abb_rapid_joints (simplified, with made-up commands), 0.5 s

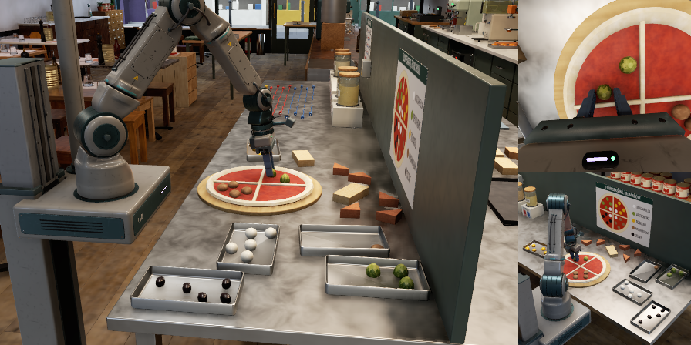R joints -37 32 1 113 -15 27 52, 465 288 39, 18 0 -98, -2 -100 -1, 33. Torso joints 556. Base. Camera 607 -1195 564, -11 94 -34, 99 12 0
MoveAbsJ [-37.1,32.5,1.3,113.1,-15.0,27.1,52.3], v10, fine, tool0;
g_MoveTo 33.1;
Set_torso [556.4];
Set_base [0.0,0.0,0.0];

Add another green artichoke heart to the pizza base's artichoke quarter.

MoveAbsJ [-29.7,25.6,2.7,113.1,-13.4,32.3,43.9], v200, fine, tool0;
